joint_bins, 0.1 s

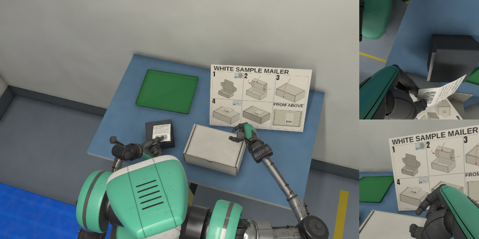R joints 35 59 -48 112 52 -34 70, 510 -120 162, 9 70 -71, 99 -11 2, 9, tips 15 29 124, 15 64 125, 7 43 74, -10 40 66, -21 39 60. L joints -16 13 4 134 39 -76 167, 419 166 144, 86 -49 -14, 23 13 96, 0, tips 15 -39 124, 17 -51 125, 7 -45 65, -10 -42 58, -22 -41 53. Torso joints 337. Base. Camera -325 -298 1716, 47 23 -85, 29 -95 -10

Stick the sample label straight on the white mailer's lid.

128 128 128 128 128 128 128 25 128 128 128 128 128 128 128 128 128 128 128 128 128 128 128 129 127 120 124 129 136 119 1 128 128 128 128 128 128 128 128 128 128 128 128 128 128 128 128 128 128 128
